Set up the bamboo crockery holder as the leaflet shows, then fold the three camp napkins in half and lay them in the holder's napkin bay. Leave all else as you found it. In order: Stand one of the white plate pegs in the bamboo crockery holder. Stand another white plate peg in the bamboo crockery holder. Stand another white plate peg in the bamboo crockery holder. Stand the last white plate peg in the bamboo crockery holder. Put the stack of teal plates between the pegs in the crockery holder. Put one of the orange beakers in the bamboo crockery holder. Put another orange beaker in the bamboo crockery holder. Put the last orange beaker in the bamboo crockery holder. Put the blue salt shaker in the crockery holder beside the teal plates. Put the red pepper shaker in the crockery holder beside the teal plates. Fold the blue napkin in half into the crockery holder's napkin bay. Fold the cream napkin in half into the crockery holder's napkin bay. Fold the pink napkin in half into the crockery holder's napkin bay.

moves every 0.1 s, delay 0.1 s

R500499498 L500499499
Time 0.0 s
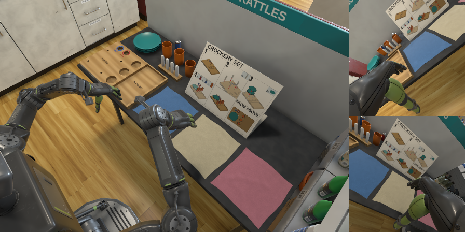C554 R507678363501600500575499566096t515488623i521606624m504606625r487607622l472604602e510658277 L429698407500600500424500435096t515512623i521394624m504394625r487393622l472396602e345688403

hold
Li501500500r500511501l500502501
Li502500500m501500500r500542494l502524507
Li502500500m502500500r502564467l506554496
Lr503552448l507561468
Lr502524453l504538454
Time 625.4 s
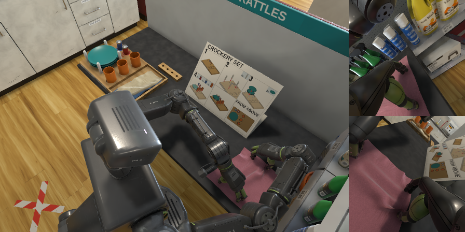C554 R602731355503600497431504572057t515509624i523580625m506582625r490541564l479540558e572684286 L563731321506600495431507572087t515505624i524403625m506403625r490460566l479461560e506691408

R493502505t500502500i500501500 L491503507
R494502504t500502500m500502501 L493503505
R495502504t500502500m500502501 L494502505t502504499
Rt500502500i500501501
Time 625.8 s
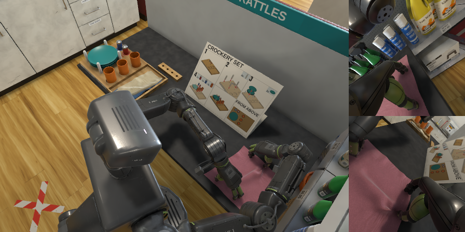C554 R601731357503600497431504572053t515511624i523579625m506578625r490541565l479540558e571684286 L561731323506600495431508572087t515504624i524403625m506403625r490460566l479461560e504691410

R496501502t500502500m500502501 L496502503499500500500
Lt502505499
Rt500502500i501502500m500501500
Ri501502500
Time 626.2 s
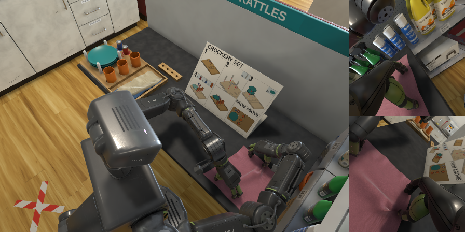C554 R600730357503600497431504572050t515513624i523577625m506578625r490541565l479540558e571684286 L560731323506600495431508572085t515503624i524403625m506403625r490460566l479461560e504691410

Rl500500501 Lt502509499i500497500m500497500
R498501501499500499500t499497501i501506501m500505501r500499501 Lt503511498i500496500m500496500
R497501501t499485501i500514502m500517502
R497501502498500498500t500476499i500524500m500526501l500499501 L497502502t502509497
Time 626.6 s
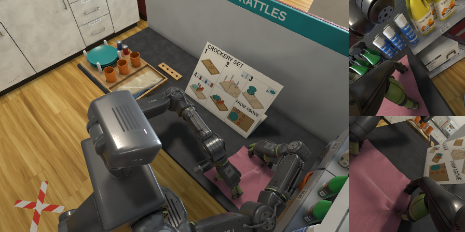C554 R600730357504600497431505572051t515512625i524577626m506579625r490540565l479540559e571684286 L560731323506600495431508572093t516508624i524399625m506400625r490460566l479461560e504691410

R496501502497500498500t500478498i500527498m500526500r500500501
R495502504497500498500i500524495m500524498 L497501502t501505499
R495502504497500498500i500510498m500523498 L497501502t500501500
R495502504i500502500m500522497 L498501502t500499500
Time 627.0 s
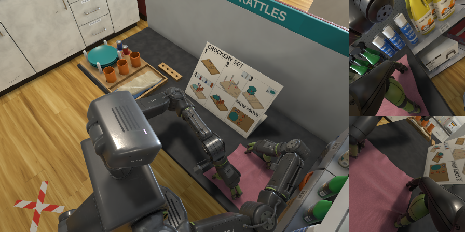C554 R600730358506600494432508573096t515489623i523606624m506597626r490540566l479539560e571683286 L560731324505600495431508572096t517514622i524399625m506399625r490460566l479461560e503692411

R495502503m500520497 L498501502t500498500
R495503503m500516497 L498501503t500498501
R495502503 Lt499497501
R495501503m500506498 L498501502t499496501
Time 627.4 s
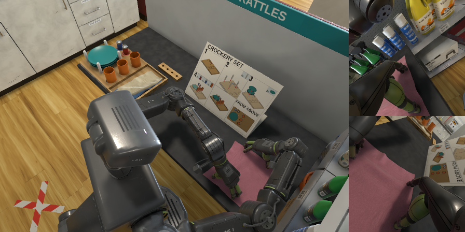C554 R599730359507600494432509573096t515488623i523605625m506614624r490540566l479539560e571684287 L559731324505600495431508572096t517511623i524399625m506399625r490460566l479461560e503692411

R496501503m500502499 Lt498496501
R496501503m500499500 L498501502t498496501
R496500503m500498501 L498501502t498496501
R496500503m500497501 L498501503t498496501
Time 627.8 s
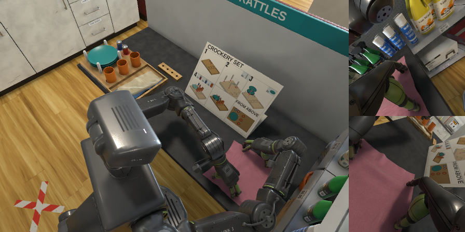C554 R598730360507600494432509572096t515488623i523605625m506614623r490540566l479539560e571684288 L559731325505600495431507572094t516508624i524399625m506399625r490460566l479461560e502692412

R496501503m500497501
R497501502m500497501
R497501501m500497501 L499502501t497498500
R498501501
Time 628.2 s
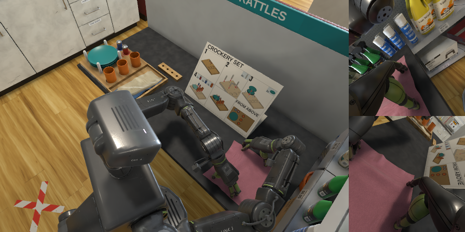C554 R597730361507600494432509572096t515488623i523605625m506610624r490540566l479539560e571684288 L558731325505600495431507572092t516506625i524399625m506399625r490460566l479461560e502692412

Rm500498501 L499502501
Rm500498501 Lt496499500
hold
Lt496499500
Rm500498501 Lt496498500
Lt496497500
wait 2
R500496499 L500496501
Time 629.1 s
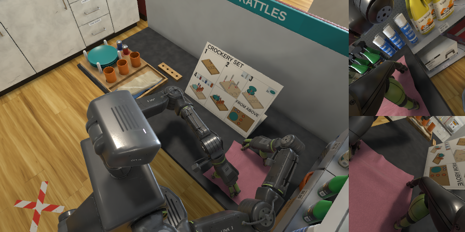C554 R597729361507600494432509572096t515488623i523605625m506607625r490540566l479539560e571684288 L558731325505600495431507572092t516506624i524399625m506399625r490460566l479461560e502692412

R500492499m500498500 L500492501
R499492499 L499492500t499500500
R498495499m500500499 Lt502503500
Rm500501500 Lt503504500
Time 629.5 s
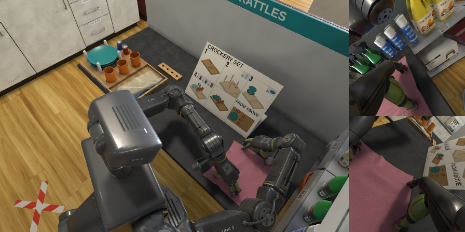C554 R597728361507600493432510572096t515488623i523605625m506605626r490540566l479539560e571683288 L558729326505600494431508572090t512503624i524399625m506399625r490460566l479461560e502691412

Lt502503500
Rm500501500
hold
L500499500
R500499500
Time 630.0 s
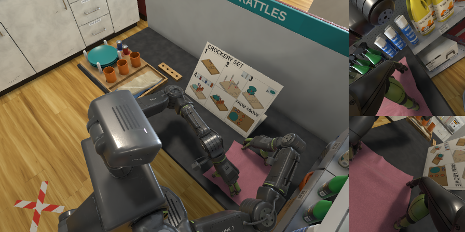C554 R597727361507599493432510572096t515488623i523605625m506606625r490540566l479539560e571683288 L558729325506600494431508572094t515508624i524399625m506399625r490460566l479461560e502691413

L500499499
hold
hold
hold
Rt500517502i500488501m500488500 Lt500489500i500513500m500512500
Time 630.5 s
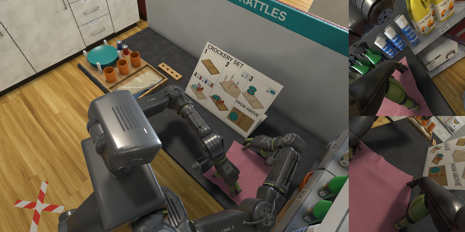C554 R597727361507599493432510572096t515488623i523605625m506606625r490540566l479539560e571683288 L558729325506600494431508572094t515507624i524399625m506399625r490460566l479461560e502691412

R499499499500499500500 L500499499
Rt500515501i500489500m500488500 L501499499500499500500t500490500i500511500m500512500
R498498500500499500500t500511500i500491499m500488500 L502498499t500491499i500512500m500512500
R499498500501499500500t500512500i500490500m500488500 L502498498500499500500t500489500i500512500m500512500
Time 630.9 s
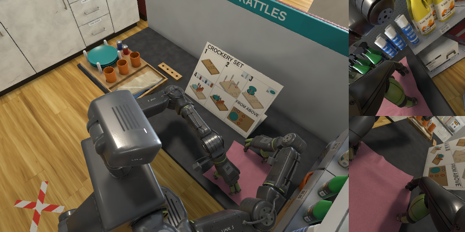C554 R597727361507599493431510571070t515506625i523590626m506591625r490540566l479539560e571682289 L559729325506600494431508572066t515495625i524414626m506414625r490460566l479461560e503691412

R499498500501498501500t500512500i500489500m500488500 L503498498500498500500t500489500i500511500m500511500
R499499499t500505500i500489500m500489500 L503499498t500491500m500505500
R499499500500498500500t500502500i500496500m500495500 L503499498500498500500t500497500m500503500
R499499499501498500500t500502500i500496500m500495500 L503498498t500497500
